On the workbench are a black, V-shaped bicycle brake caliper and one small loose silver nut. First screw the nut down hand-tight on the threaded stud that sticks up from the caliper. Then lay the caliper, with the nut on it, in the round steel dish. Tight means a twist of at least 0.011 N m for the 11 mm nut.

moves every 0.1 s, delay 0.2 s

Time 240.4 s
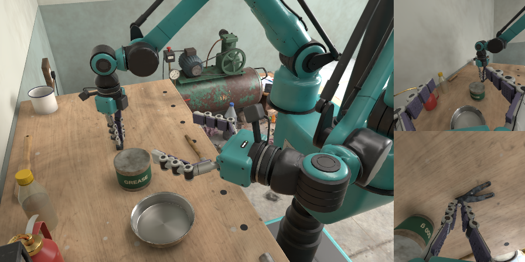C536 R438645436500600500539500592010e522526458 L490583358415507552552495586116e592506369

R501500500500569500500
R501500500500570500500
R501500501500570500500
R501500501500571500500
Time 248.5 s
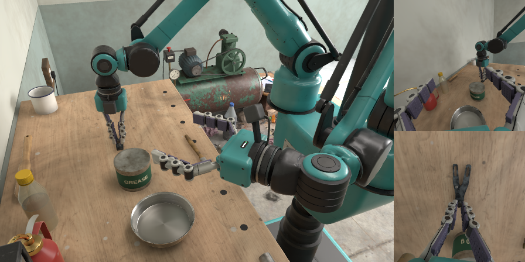C536 R438645436500600500600500501010e522526458 L490583358415507552552495586116e592506369

R501500501500570499500
R501500501500570500500
R501500501500570500500
R501500500500570500500
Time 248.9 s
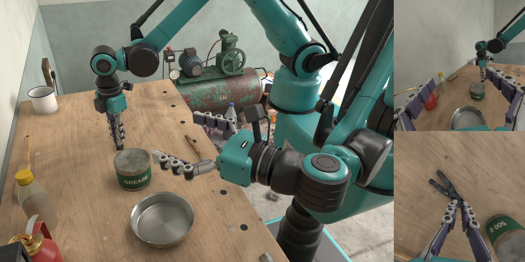C536 R438645436500600500570500428010e522526458 L490583358415507552552495586116e592506369

R501500500500570500500
R501500500500570500500
R501500500500571500500
R501500500499571500500
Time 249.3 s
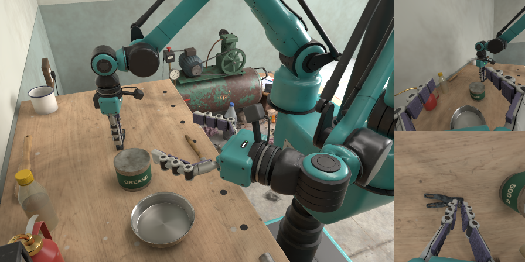C536 R438645436500600500497500400010e522526458 L490583358415507552552495586116e592506369

R501500500499570500500
R501500500499570500500
R501500500499570499500
R501500500500570499500
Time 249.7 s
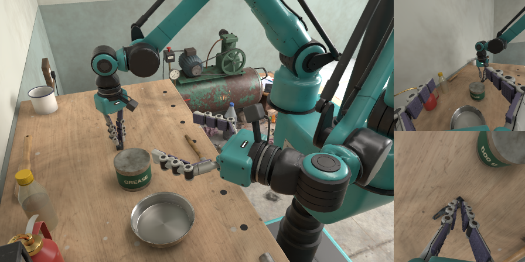C536 R438645436499600500426500433010e522526458 L490583358415507552552495586116e592506369

R501500500500570499500
R501500500500570500500
R501499500500570500500
R501499500500567500500
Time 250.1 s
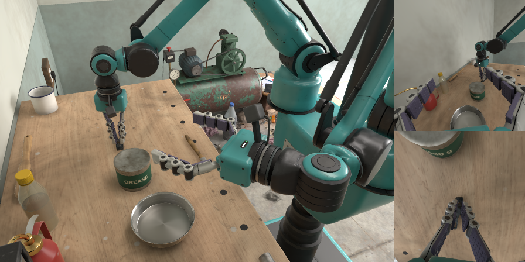C536 R438645436500600500400500507010e521526457 L490583358415507552552495586116e592506369

R501499500499548500500
hold
R501499500500510501500
hold
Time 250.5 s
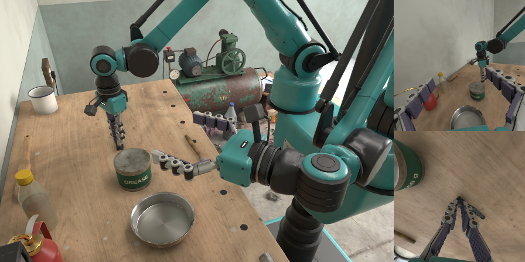C536 R438645436500600500427500569010e521526457 L490583358415507552552495586116e592506369

hold
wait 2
R501499500499500500509
hold
hold
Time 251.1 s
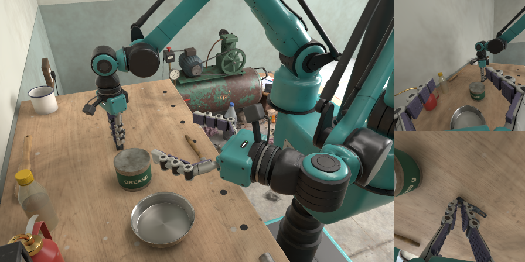C536 R438645436500600500431500572010e522526457 L490583358415507552552495586116e592506369

hold
R501498501500488500500
R501498501500466500500
R501498501500446500500
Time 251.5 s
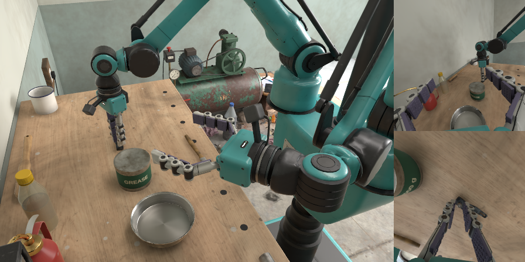C536 R438646436500600500431500572019e522526458 L490583358415507552552495586116e592506369

R500498501500435500500
R500498500500432500500
R501498500500430501500
R501498500500430501500
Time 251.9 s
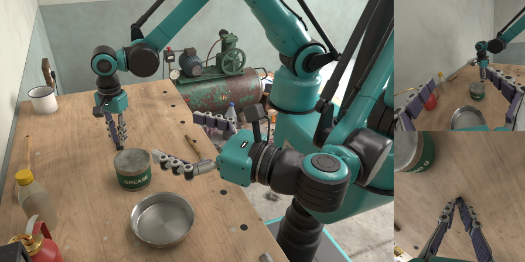C536 R438645436500600500405500531019e522526458 L490583358415507552552495586116e592506369

R501498500500430501500
R501498501500430500500
R501499501500430500500
R501499501500430500500
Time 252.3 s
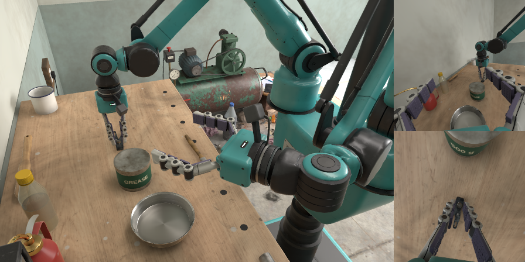C536 R438645436500600500412500453019e522526458 L490583358415507552552495586116e592506369

R501499500500430501500
R501498500500430501500
R501498500500430501500
R501498500501430500500
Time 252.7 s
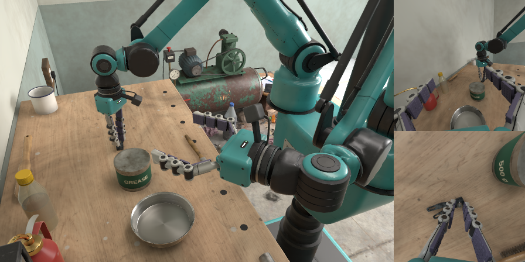C536 R438645436500600499472500404019e522526458 L490583358415507552552495586116e592506369

R501498500501429500500
R501498500500429500500
R501498501500430500500
R501498501500430500500
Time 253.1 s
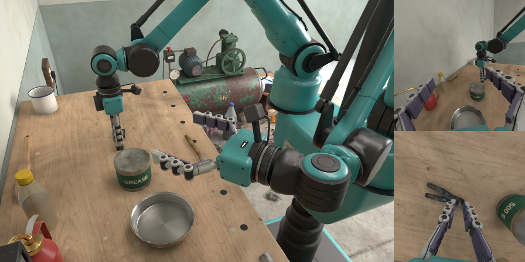C536 R438645436500600500550500413019e522526457 L490583358415507552552495586116e592506369

R501498501500430501500
R501498500500430501500
R501499500500430500500
R501499500500430500500
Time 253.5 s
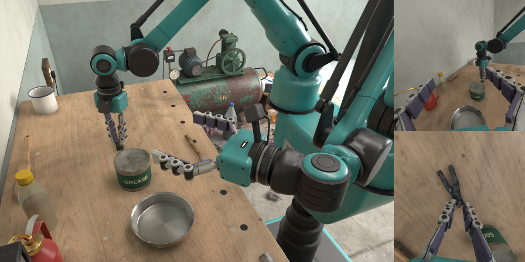C536 R438645436500600500597500476019e522526458 L490583358415507552552495586116e592506369

R500498500500430500500
R500498501500430500500
R501498501500430500500
R501498501500442500500
